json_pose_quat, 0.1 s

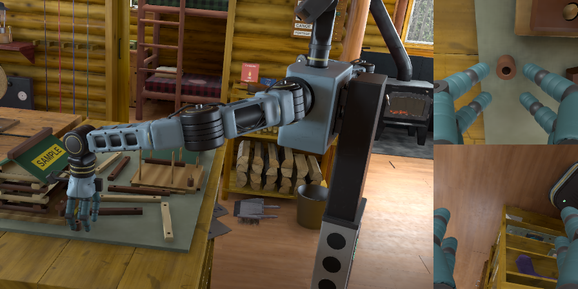R 232 -647 135, 0 0 -100, -59 81 0, 112, tips 19 -66 131, 19 66 131, -19 66 131, -19 -66 131. L 477 545 39, 0 0 -100, 36 -93 0, 33, tips 19 25 131, 19 -24 131, -19 -24 131, -19 24 131. Base. Camera -209 1324 629, 37 -87 -34, -91 -42 8
{"right": {"position": [0.232, -0.647, 0.135], "rotation": [0.000, 0.308, -0.951, -0.001], "gripper": 0.112, "thumb": [0.019, -0.066, 0.131], "index": [0.019, 0.066, 0.131], "middle": [-0.019, 0.066, 0.131], "ring": [-0.019, -0.066, 0.131]}, "left": {"position": [0.477, 0.545, 0.039], "rotation": [0.000, 0.983, 0.181, 0.000], "gripper": 0.033, "thumb": [0.019, 0.025, 0.131], "index": [0.019, -0.024, 0.131], "middle": [-0.019, -0.024, 0.131], "ring": [-0.019, 0.024, 0.131]}, "base": [0.000, 0.000, 0.000]}

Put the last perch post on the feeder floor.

{"right": {"position": [0.231, -0.647, 0.135]}, "left": {"position": [0.477, 0.545, 0.032], "rotation": [0.000, 0.983, 0.182, 0.002], "thumb": [0.019, 0.026, 0.131], "index": [0.019, -0.025, 0.131]}}
